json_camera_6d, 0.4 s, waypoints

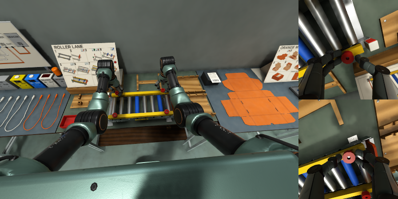R 100 -74 806, 0 56 83, 97 20 -14, 31, tips 0 -24 145, 12 25 147, -12 24 146. L -236 -53 792, 0 55 83, -92 -33 22, 32, tips 0 25 145, 12 -24 146, -12 -24 146. Base. Camera 731, 0 -56 -83
{"right": {"position": [0.100, -0.074, 0.806], "rotation": [0.245, -0.806, 0.539, 0.969, 0.205, -0.135], "gripper": 0.031, "thumb": [0.000, -0.024, 0.145], "index": [0.012, 0.025, 0.147], "middle": [-0.012, 0.024, 0.146]}, "left": {"position": [-0.236, -0.053, 0.792], "rotation": [-0.394, 0.765, -0.509, -0.919, -0.328, 0.217], "gripper": 0.032, "thumb": [0.000, 0.025, 0.145], "index": [0.012, -0.024, 0.146], "middle": [-0.012, -0.024, 0.146]}, "base": [0.000, 0.000, 0.000]}

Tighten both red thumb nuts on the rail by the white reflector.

{"right": {"position": [0.100, -0.072, 0.805], "rotation": [-0.605, -0.661, 0.444, 0.797, -0.502, 0.337], "gripper": 0.035, "thumb": [0.000, -0.026, 0.145], "index": [0.012, 0.025, 0.147], "middle": [-0.012, 0.025, 0.146]}, "left": {"position": [-0.236, -0.051, 0.792], "rotation": [0.478, 0.731, -0.487, -0.878, 0.396, -0.268], "gripper": 0.034, "thumb": [0.000, 0.026, 0.145], "index": [0.012, -0.024, 0.146], "middle": [-0.012, -0.025, 0.146]}, "base": [0.000, 0.000, 0.000]}
